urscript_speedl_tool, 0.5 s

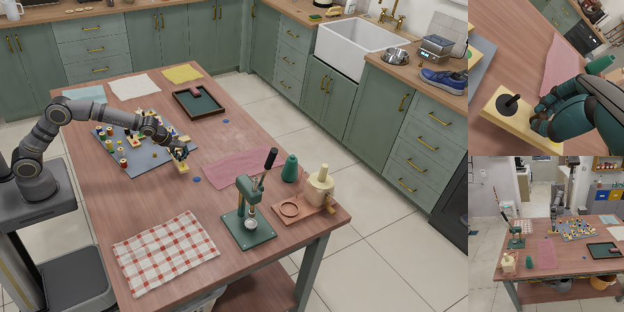R -196 1009 1160, 0 100 0, 97 0 26, 7, tips 13 30 104, 20 50 105, 6 50 105. Base. Camera 1084, 2 65 76, 100 -4 0

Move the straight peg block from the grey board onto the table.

speedl(in_tool([-0.003, 0.007, 0.068, 0.00, 0.00, 0.00]), a=5)
rq_move(255)
set_thumb([0.000, 0.000, 0.000])
set_index([0.000, 0.000, 0.000])
set_middle([0.000, 0.000, 0.000])
set_base([0.000, 0.000, 0.000])
